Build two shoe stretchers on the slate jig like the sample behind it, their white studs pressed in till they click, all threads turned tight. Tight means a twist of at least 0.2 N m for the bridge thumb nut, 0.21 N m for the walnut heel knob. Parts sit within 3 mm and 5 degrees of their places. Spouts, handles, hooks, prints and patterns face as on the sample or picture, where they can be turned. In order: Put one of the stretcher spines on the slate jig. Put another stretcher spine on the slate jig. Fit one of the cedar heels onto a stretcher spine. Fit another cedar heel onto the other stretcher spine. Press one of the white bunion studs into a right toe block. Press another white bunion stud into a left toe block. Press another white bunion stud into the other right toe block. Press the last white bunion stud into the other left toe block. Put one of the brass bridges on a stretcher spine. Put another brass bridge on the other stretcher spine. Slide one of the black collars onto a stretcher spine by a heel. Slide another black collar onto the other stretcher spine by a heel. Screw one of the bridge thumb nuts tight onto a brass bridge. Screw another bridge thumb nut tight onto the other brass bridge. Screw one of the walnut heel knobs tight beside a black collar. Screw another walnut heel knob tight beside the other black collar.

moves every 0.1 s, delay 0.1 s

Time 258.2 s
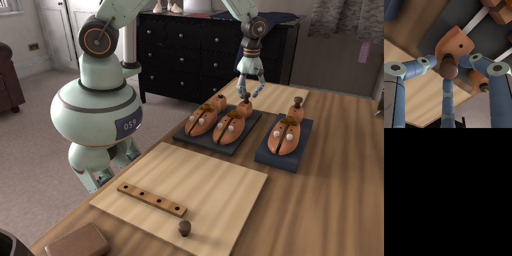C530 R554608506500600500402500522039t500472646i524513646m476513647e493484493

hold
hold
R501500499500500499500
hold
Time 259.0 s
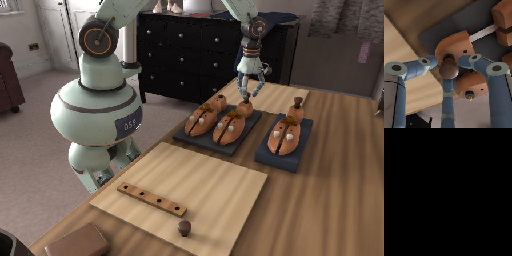C530 R554608506501600500400501495037t500473646i523513646m477513647e493484493

Rt500501499i498499499m503499498
Rt500501498i495497496m507497496
Rt500505496i490495494m511494493
R500500500500504500500i491495495m510494495
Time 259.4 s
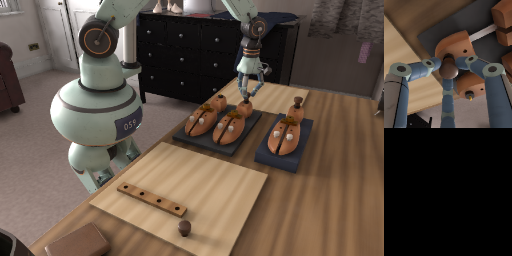C530 R554608506500600500400500495026t500480646i518510646m481510647e493484493

R500499500500523500500t500504498
R500499500500543500500i491496496
R501499500500553500500
R501499499500555500500i491497496
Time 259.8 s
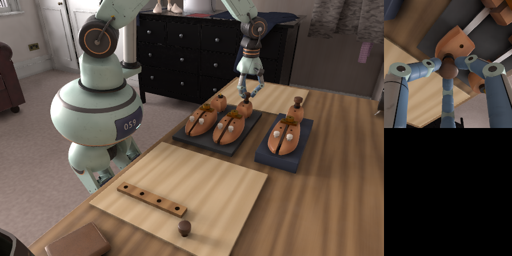C530 R554608506500600500408501538025t500480645i518509646m482510646e493484493

R500499499500555500500
R500499500500555500500
R500500500500554500500
R500500500500555500500
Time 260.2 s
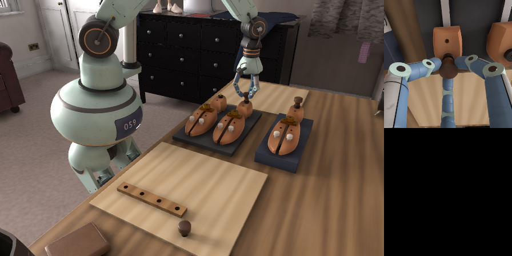C530 R554608506500600499467501594025t500480645i519510646m482510646e493484493

R500499500500554500500i490497496m508495496
R500499500500555500500
R500499499500554500500
R500500499500555500500
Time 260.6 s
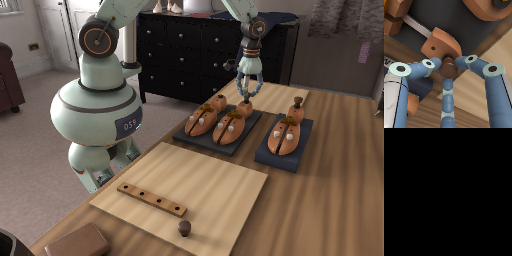C530 R554608506500600499548501588025t500480645i518510646m482510646e493484493

R500500500500555500500
R500499500500555500500i490498496
R500499500500555499500
R500500500500554499500m508494496
